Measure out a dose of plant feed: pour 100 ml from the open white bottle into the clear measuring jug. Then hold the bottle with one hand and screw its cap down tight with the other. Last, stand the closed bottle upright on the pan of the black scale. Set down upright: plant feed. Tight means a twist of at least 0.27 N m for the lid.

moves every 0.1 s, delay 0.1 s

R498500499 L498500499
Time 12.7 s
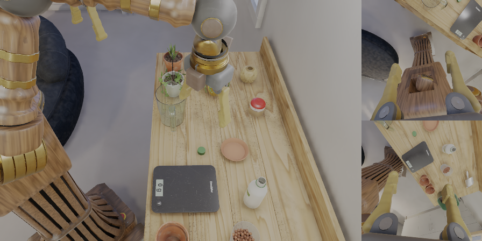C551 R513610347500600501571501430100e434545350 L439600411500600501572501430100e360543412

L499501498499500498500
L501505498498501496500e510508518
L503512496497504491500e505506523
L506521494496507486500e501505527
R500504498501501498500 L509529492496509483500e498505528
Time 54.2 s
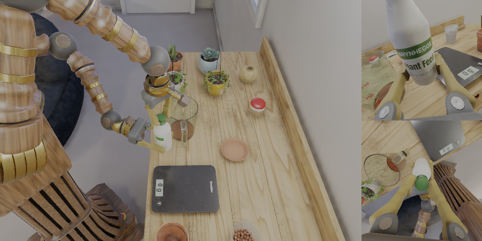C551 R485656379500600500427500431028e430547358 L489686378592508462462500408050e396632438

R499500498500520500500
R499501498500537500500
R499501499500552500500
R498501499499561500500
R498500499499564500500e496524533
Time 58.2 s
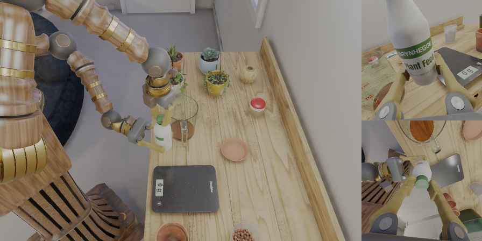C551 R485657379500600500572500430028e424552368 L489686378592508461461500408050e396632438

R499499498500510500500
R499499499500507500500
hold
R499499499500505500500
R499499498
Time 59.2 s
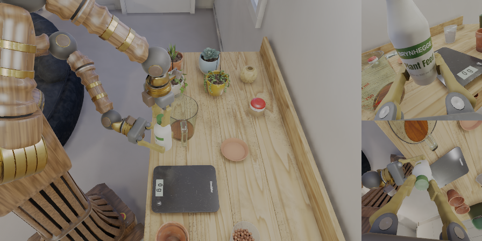C551 R485657379500600500561500421028e424552368 L489686378592508461461500408050e396632438

L498498499500498500530
hold
hold
hold
R498499499501499499500 L498499498500500500500
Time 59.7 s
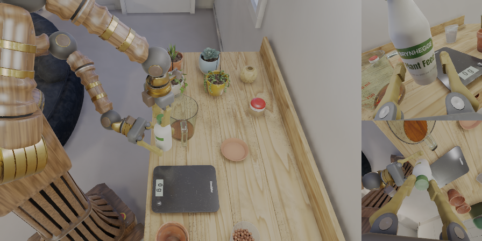C551 R485657379500600500560500420028e424553368 L489686378592509462462500407080e396632438

hold
L497499498
R499499499500499500500 L488497502
L476496507500500500504
L463495513
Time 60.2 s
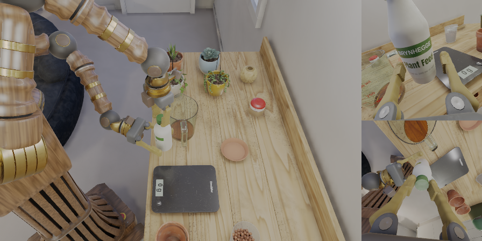C551 R485657379500600500561500421028e424552368 L487686378592509462462500407080e396632439

R499499498 L454494516
R504501492 L450494518
R511504483e528508502 L451494517
R521509470e542509496 L460495514
R531514459e553511491 L471496509
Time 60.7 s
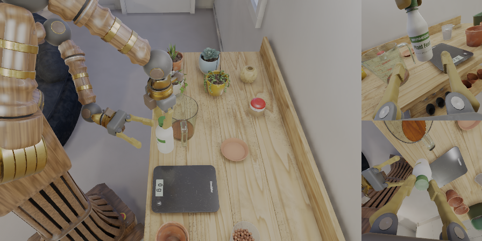C551 R487658376500600500561500421028e426552368 L469684386592509462462500407084e390627451

R537517450e559515488 L483497504
R540519447e558521491
R538520448e554526495
R534521454e550528496
R525521466
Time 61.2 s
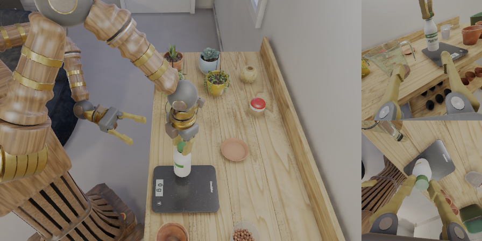C551 R502666357500600501561501421028e445554359 L464684388592509462462500407084e386626455

R515520478
R506516489
R502510495
R500505498
hold
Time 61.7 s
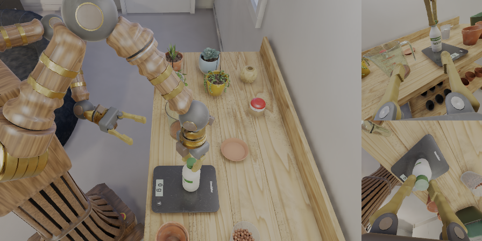C551 R508673350500600500561500421028e456559355 L464684388592509462462500407084e386626455

hold
R499500498500500500528
R498499498
R498491498
R495481497500500500519
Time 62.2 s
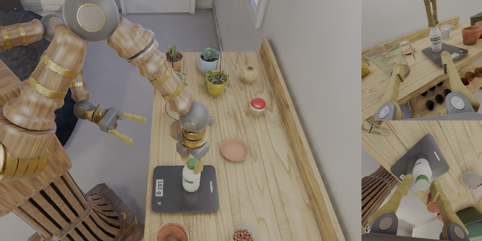C551 R508673349500600500562500421051e457560356 L464684388592509462462500407084e386626455

R485471495e484492507
R473467491500500500507e475486506
R460469487e467486511
R453475484500500500503e464488513
R457483486
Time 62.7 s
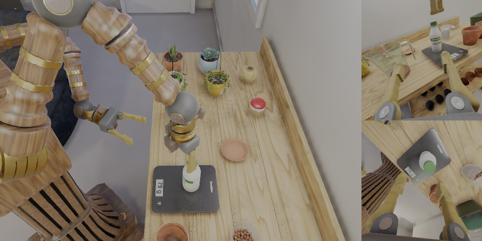C551 R499662347500600500562500421070e447552355 L464684388592509462462500408084e386626455

R468489489
R482494493
hold
hold
hold
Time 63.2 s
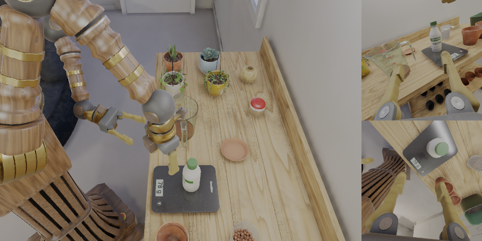C551 R488659344500600500562500421070e436547355 L464684388592509462462500408084e386626455

hold
hold
hold
R499500498
hold
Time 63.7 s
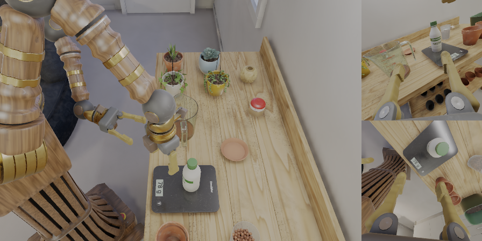C551 R488659344500600500562500421070e436547355 L464684388592509462462500407084e386626455

hold
hold
R499499498
hold
hold
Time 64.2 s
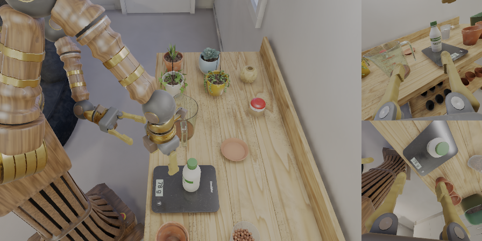C551 R488659344500600500562500421070e436547355 L464684388592509462462500407084e386626455

hold
hold
hold
hold
hold
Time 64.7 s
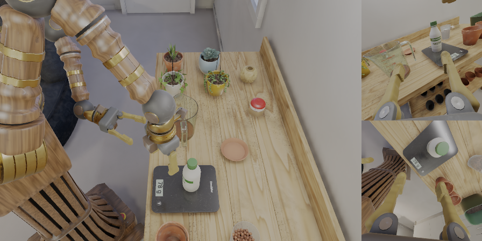C551 R488659344500600500562500421070e436547355 L464684388592509462462500408084e386626455

hold
hold
hold
hold
hold
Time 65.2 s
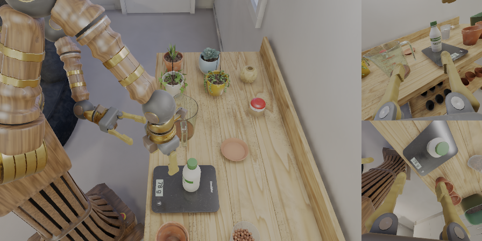C551 R488659344500600500562500421070e436547355 L464684388592509462462500408084e386626455

done
